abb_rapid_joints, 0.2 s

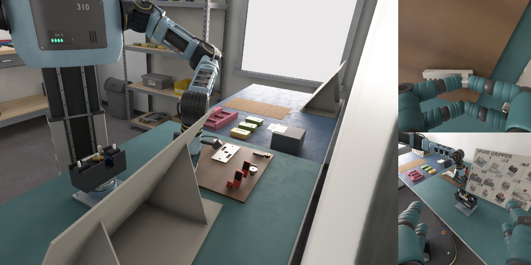R joints -32 50 59 127 -53 90 -137, 325 -302 352, 30 83 -48, 93 -37 -6, 112, tips 19 -66 131, 19 66 131, -19 66 131, -19 -66 131. L joints 51 42 -73 88 -113 79 -3, 464 197 14, -6 -6 -100, 69 -72 0, 2, tips 19 9 108, 19 -9 109, -19 -6 107, -19 5 107. Torso joints 798. Base. Camera 1032 -160 460, -74 52 -42, 56 83 4
T_ROB_R: MoveAbsJ [-32.1,50.1,59.4,126.9,-53.3,90.0,-137.0], vmax, fine, tool0;
T_ROB_R: g_MoveTo 111.7;
T_ROB_R: Set_thumb [18.6,-65.8,131.2];
T_ROB_R: Set_index [18.6,65.7,131.2];
T_ROB_R: Set_middle [-18.6,65.7,131.2];
T_ROB_R: Set_ring [-18.6,-65.7,131.2];
T_ROB_L: MoveAbsJ [51.1,42.3,-72.8,88.4,-113.0,79.4,-2.6], vmax, fine, tool0;
T_ROB_L: g_MoveTo 2.2;
T_ROB_L: Set_thumb [18.6,9.4,108.1];
T_ROB_L: Set_index [18.6,-9.0,108.7];
T_ROB_L: Set_middle [-18.6,-5.6,107.2];
T_ROB_L: Set_ring [-18.6,5.4,107.3];
Set_torso [798.0];
Set_base [0.0,0.0,0.0];

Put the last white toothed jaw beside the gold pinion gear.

T_ROB_L: g_MoveTo 0.0;
T_ROB_L: Set_thumb [18.6,4.7,104.8];
T_ROB_L: Set_index [18.6,0.0,102.6];
T_ROB_L: Set_middle [-18.6,0.4,102.4];
T_ROB_L: Set_ring [-18.6,-1.2,102.5];
